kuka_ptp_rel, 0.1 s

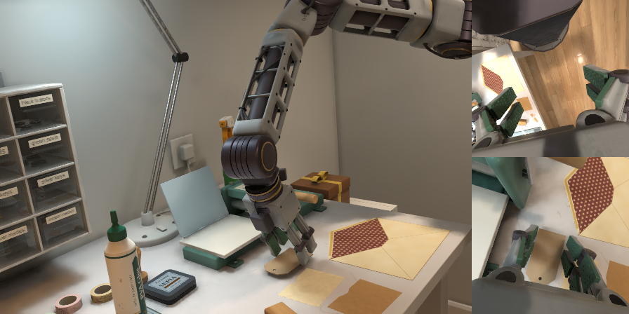R joints -65 140 24 80 132 -74 12, 521 -422 34, -43 0 -90, 0 100 -1, 55. L joints 104 28 -79 121 110 -98 95, 353 -2 320, 0 0 -100, 0 100 0, 112. Torso joints 275. Camera 1187 75 444, -71 -66 -26, -66 75 -11

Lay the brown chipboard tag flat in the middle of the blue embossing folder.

R: PTP_REL {A1 1.76, A2 -0.82, A3 -0.26, A4 0.27, A5 -0.28, A6 -1.49, A7 -0.39}
R: GRIP(51.4)
